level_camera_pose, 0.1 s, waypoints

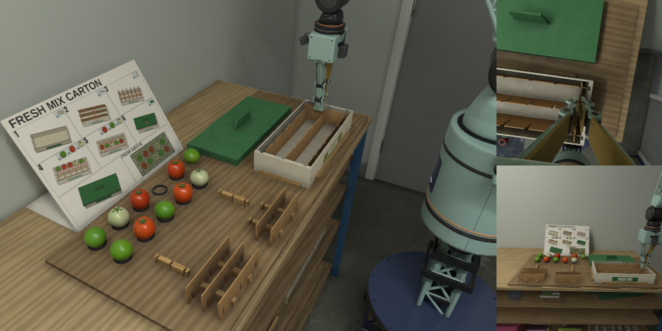R 240 605 1210, -1 100 0, 49 0 87, 2. Base. Camera 695, 0 58 82, 100 -1 0
R560651552499600500549500587002 B500500500

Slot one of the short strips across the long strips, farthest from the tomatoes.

R560651552499600499549501587012 B501500500
